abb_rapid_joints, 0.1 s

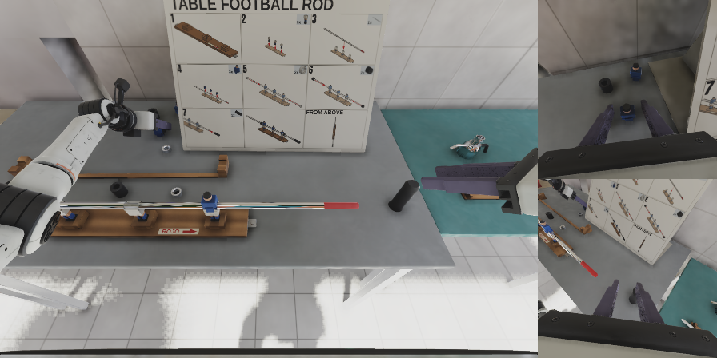R joints -11 49 29 127 -103 80 -17, 433 -332 988, 58 40 -71, 57 -82 0, 38. L joints 56 23 -28 33 -135 41 -13, 775 377 837, 70 -5 -71, -6 -100 0, 62. Torso joints 389. Base. Head 0 52. Camera 145 0 1351, 62 0 -79, 0 -100 0
T_ROB_R: MoveAbsJ [-11.4,49.3,28.9,127.2,-103.4,79.8,-17.5], vmax, fine, tool0;
T_ROB_R: g_MoveTo 37.9;
T_ROB_L: MoveAbsJ [55.7,22.8,-28.5,33.3,-134.7,40.6,-12.9], vmax, fine, tool0;
T_ROB_L: g_MoveTo 62.4;
Set_torso [389.4];
Set_base [0.0,0.0,0.0];
Set_head [0.0,52.0];

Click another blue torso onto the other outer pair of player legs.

T_ROB_L: MoveAbsJ [55.7,22.8,-28.5,33.1,-134.5,40.5,-13.1], vmax, fine, tool0;
T_ROB_L: g_MoveTo 22.5;
Set_base [-0.2,0.0,0.0];
Set_head [-0.1,51.9];
